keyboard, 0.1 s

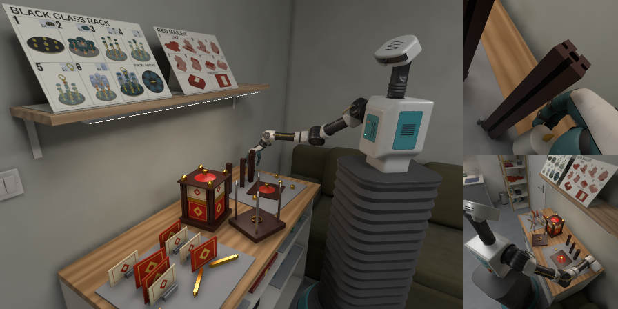R 153 648 1668, 0 100 0, -100 0 0, 33, tips 16 24 124, 24 71 126, 6 72 125, -10 41 58, -21 41 52. Base. Camera 724, 0 33 94, 100 0 0

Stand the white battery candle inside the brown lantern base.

> a15 r16 w1 x15 thumb 0 -1 0 index 1 2 0 middle 0 1 0
